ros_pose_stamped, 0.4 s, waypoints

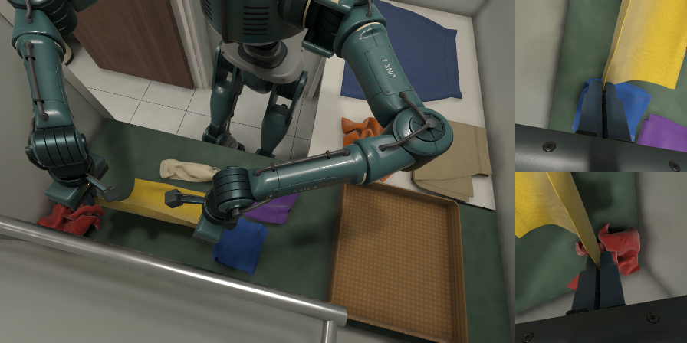R 627 -99 970, 31 -16 -94, 93 24 27, 2. L 553 170 976, 31 -24 -92, -94 -24 -25, 2. Base. Camera 571 290 1530, -33 -13 -93, -48 88 5
right_pose: {position: {x: 0.6271, y: -0.0988, z: 0.9703}, orientation: {x: 0.617, y: 0.767, z: 0.036, w: 0.172}}
right_gripper: {position: 0.0018}
left_pose: {position: {x: 0.5533, y: 0.1700, z: 0.9757}, orientation: {x: -0.761, y: 0.618, z: -0.200, w: 0.005}}
left_gripper: {position: 0.0017}
base: {forward: 0.0000, left: 0.0000, turn_left: 0.000}

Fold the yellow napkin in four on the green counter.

right_pose: {position: {x: 0.6564, y: -0.0923, z: 0.9399}, orientation: {x: 0.614, y: 0.765, z: 0.082, w: 0.176}}
right_gripper: {position: 0.0003}
left_pose: {position: {x: 0.5811, y: 0.1765, z: 0.9434}, orientation: {x: -0.753, y: 0.620, z: -0.219, w: 0.031}}
left_gripper: {position: 0.0000}
